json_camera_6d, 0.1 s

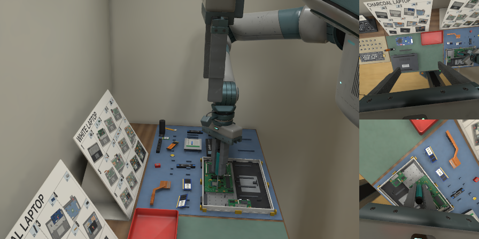R 126 161 1277, -3 92 39, -64 -32 70, 19. L 61 -70 745, -3 92 39, 0 -39 92, 128. Base. Camera 736, 3 -92 -39
{"right": {"position": [0.126, 0.161, 1.277], "rotation": [-0.765, 0.226, -0.602, -0.643, -0.316, 0.698], "gripper": 0.019}, "left": {"position": [0.061, -0.070, 0.745], "rotation": [-1.000, -0.028, -0.008, 0.003, -0.389, 0.921], "gripper": 0.128}, "base": [0.000, 0.000, 0.000]}

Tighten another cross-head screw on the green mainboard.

{"right": {"position": [0.126, 0.166, 1.279], "rotation": [-0.623, 0.285, -0.729, -0.782, -0.264, 0.565], "gripper": 0.000}, "left": {"position": [0.061, -0.070, 0.745], "rotation": [-1.000, -0.027, -0.008, 0.003, -0.389, 0.921], "gripper": 0.128}, "base": [0.000, 0.000, 0.000]}
